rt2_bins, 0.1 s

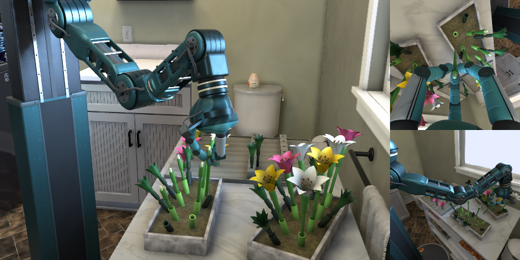R 617 10 236, -27 20 -94, -87 37 33, 7, tips 0 -12 151, 10 6 151, -9 5 151. Base. Camera 1206 -621 585, -67 67 -32, 71 71 0

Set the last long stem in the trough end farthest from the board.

0 129 120 127 130 130 125 255 128 128 128 128 128 128 128 128 128 128 128 128
